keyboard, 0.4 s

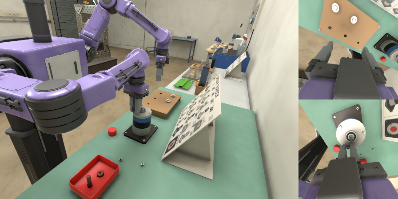R -37 351 575, 0 100 0, 82 0 -57, 15. L 80 291 866, 0 100 0, -17 0 -98, 94. Base. Camera 488, 3 46 89, 100 -7 0

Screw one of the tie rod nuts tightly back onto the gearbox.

R> r1 q43
